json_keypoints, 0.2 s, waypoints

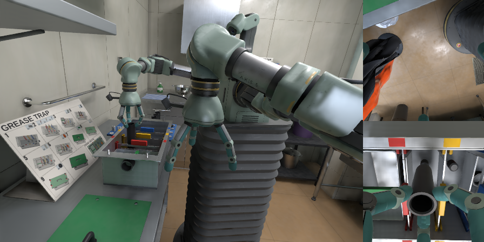R 502 -3 202, -1 2 -100, -63 -78 -1, 30, tips 0 -24 145, 18 11 145, -21 12 146. L 284 410 276, 0 0 -100, 0 -100 0, 142, tips 0 82 147, 71 -41 147, -71 -41 147. Base. Camera 382 790 492, -13 -94 -32, -99 11 7
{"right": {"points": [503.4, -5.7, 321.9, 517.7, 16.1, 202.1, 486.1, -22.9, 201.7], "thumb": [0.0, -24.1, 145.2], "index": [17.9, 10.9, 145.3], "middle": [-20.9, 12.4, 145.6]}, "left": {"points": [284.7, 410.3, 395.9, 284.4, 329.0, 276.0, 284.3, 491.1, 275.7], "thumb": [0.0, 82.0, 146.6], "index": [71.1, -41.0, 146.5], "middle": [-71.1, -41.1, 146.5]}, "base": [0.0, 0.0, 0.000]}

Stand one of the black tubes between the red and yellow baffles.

{"right": {"points": [502.8, -6.4, 280.2, 512.4, 10.7, 160.5, 489.9, -17.0, 160.1], "thumb": [0.0, 6.2, 127.4], "index": [-17.1, -10.1, 118.3], "middle": [15.7, -11.9, 115.6]}, "left": {"points": [284.4, 410.0, 396.1, 284.2, 328.7, 276.2, 284.1, 490.8, 276.0]}}
